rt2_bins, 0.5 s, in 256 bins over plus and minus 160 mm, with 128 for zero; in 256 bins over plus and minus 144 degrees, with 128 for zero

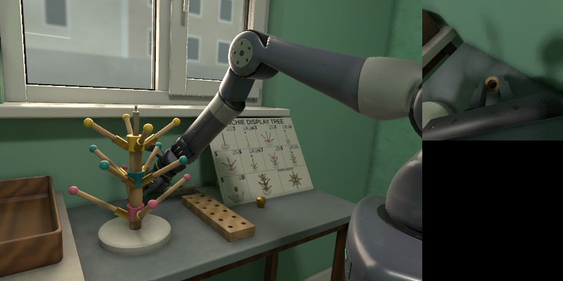R 767 -109 29, 66 25 -71, 35 -94 0, 27. Camera 178 499 357, 47 -87 -17, -87 -48 5

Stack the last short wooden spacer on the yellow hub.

0 87 111 190 127 130 140 255
